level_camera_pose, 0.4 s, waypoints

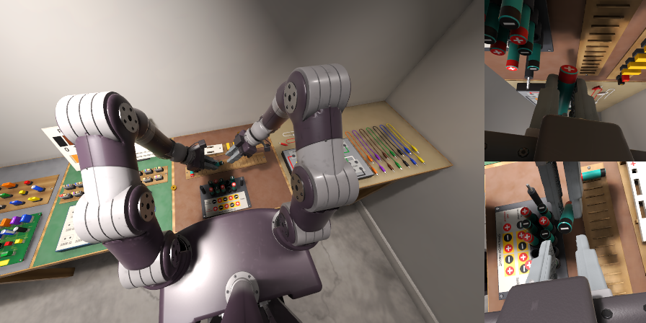R -50 569 371, -66 74 -16, -23 0 97, 25. L -123 619 361, 64 76 15, -9 -11 99, 17. Base. Camera 746, 0 85 52, 100 0 0
R488642343434574484477500597025 L469655340564576515491489599017 B500500500

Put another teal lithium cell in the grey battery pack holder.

R481648341432571483477500597025 L472654339569571516477500597013
